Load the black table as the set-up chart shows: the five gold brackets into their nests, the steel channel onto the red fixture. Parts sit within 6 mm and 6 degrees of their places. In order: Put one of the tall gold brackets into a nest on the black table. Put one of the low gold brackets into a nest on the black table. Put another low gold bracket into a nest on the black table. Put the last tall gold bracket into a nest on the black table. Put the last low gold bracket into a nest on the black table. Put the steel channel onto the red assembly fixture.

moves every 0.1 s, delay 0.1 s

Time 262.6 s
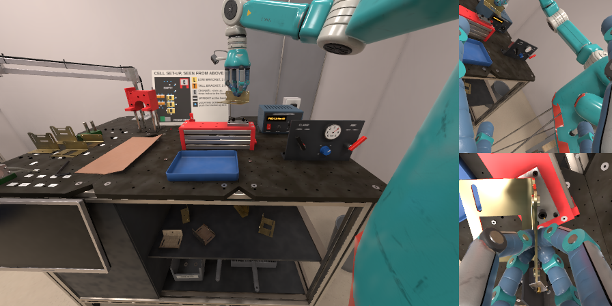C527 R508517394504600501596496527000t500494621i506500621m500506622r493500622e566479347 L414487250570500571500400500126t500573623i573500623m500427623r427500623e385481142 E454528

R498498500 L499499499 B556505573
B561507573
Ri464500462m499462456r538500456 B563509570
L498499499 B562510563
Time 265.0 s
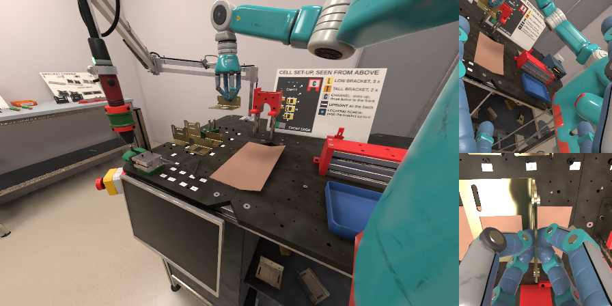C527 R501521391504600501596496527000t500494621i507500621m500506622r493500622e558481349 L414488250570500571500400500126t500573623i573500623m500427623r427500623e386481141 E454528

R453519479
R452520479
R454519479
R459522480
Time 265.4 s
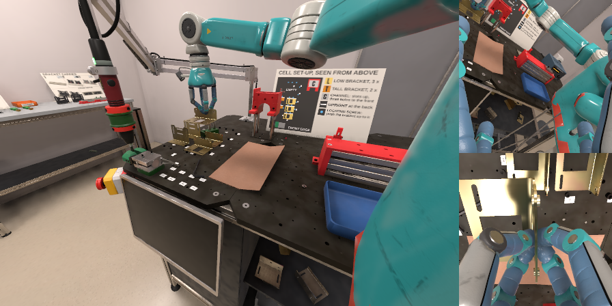C527 R478531381505600502596495527000t500494621i507500621m500506622r493500622e543485347 L414488250570500571500400500126t500573623i573500623m500427623r427500623e385481141 E454528

R470531484
R481538490 L501499500
R492538496500501500500
R499528499
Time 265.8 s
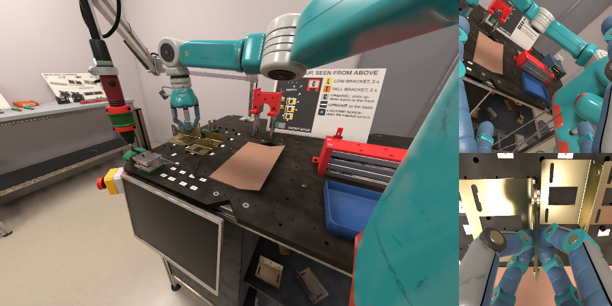C527 R466546376505600502596495527000t500494621i507500621m500506622r493500622e530491343 L414488250570500571500400500126t500573623i573500623m500427623r427500623e385481141 E454528

R502513500
Rt499525480m499462454r539500454
L501499500
L501499500
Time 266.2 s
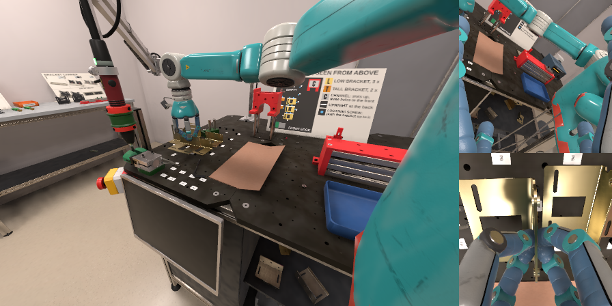C527 R466552376505600502596495527000t500494621i507500621m500506622r493500622e529495342 L414487250570500571500400500126t500573623i573500623m500427623r427500623e385481141 E454528

R500500499
R500507497501500500500
R499514496
R499516497
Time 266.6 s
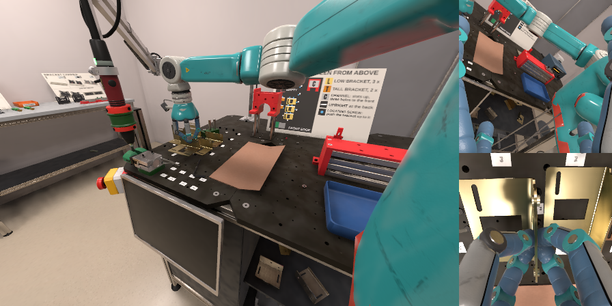C527 R466554375505600503596494527000t500494621i507500621m500506622r493500622e529496342 L414488250570500571500400500126t500573623i573500623m500427623r427500623e385481141 E454528

R500514499
R501511499
R500507499500500500500t500516489i475500481m499471475r529500475
R501503500t500503499i495500498m500494497r506500497
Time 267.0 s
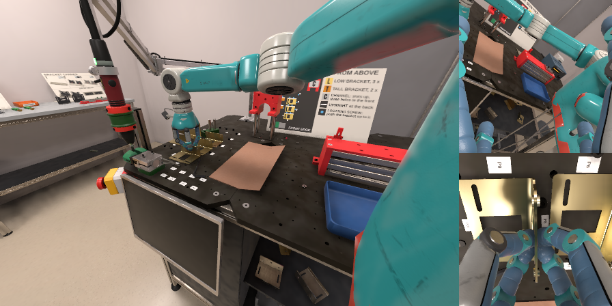C527 R466561375505600503596494527000t500494621i507500621m500506622r493500622e528499340 L414488250570500571500400500126t500573623i573500623m500427623r427500623e385481141 E454528

R501499501t500499500i501500500m500501500r499500500
Rt500498500i502500500m500502500r497500500
R501500501t500497499i503500499m500503499r497500499
Rt500493500i506500500m500508500r493500500
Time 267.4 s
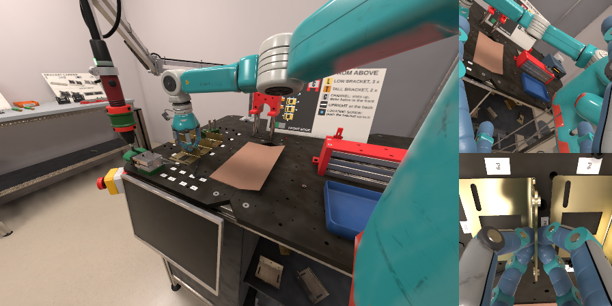C527 R466561375505600503596494527003t500492622i509500622m500509623r491500623e527499340 L414488250570500571500400500126t500573623i573500623m500427623r427500623e385481141 E454528

Rt500488501i511500501m500512500r489500500
Rt500488501i510500501r489500500
Rt500494501i506500501m500506500r494500500
R501492499500501500500t500501501i501500501m500500501r500500501
